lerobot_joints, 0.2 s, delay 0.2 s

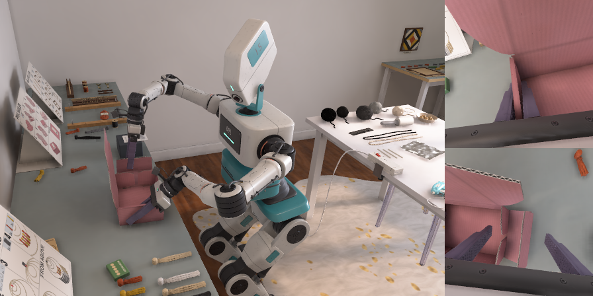R joints 109 47 -98 101 -82 81 -117, 510 -196 110, 20 11 -97, -14 -98 -14, 120. L joints 88 35 -105 117 27 -71 90, 565 88 24, 78 -10 -62, -16 -99 -4, 13. Torso joints 195. Base. Camera 717 1238 907, -36 -81 -46, -92 38 4
{"right_j1.pos": 108.9, "right_j2.pos": 46.6, "right_j3.pos": -98.3, "right_j4.pos": 100.8, "right_j5.pos": -82.1, "right_j6.pos": 81.2, "right_j7.pos": -117.2, "right_grip.pos": 94, "left_j1.pos": 87.9, "left_j2.pos": 34.7, "left_j3.pos": -104.7, "left_j4.pos": 117.4, "left_j5.pos": 27.3, "left_j6.pos": -71.5, "left_j7.pos": 89.6, "left_grip.pos": 10, "t1.pos": 194.8, "forward.pos": 0.0, "left.pos": 0.0, "turn_left.pos": 0.0}

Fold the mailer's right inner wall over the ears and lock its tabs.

{"right_j1.pos": 96.0, "right_j2.pos": 62.0, "right_j3.pos": -94.7, "right_j4.pos": 101.2, "right_j5.pos": -71.0, "right_j6.pos": 53.5, "right_j7.pos": -133.7, "right_grip.pos": 85, "left_j1.pos": 85.7, "left_j2.pos": 34.9, "left_j3.pos": -106.5, "left_j4.pos": 117.1, "left_j5.pos": 20.6, "left_j6.pos": -71.6, "left_j7.pos": 92.1, "left_grip.pos": 10, "t1.pos": 191.2, "forward.pos": 0.0, "left.pos": 0.0, "turn_left.pos": 0.0}
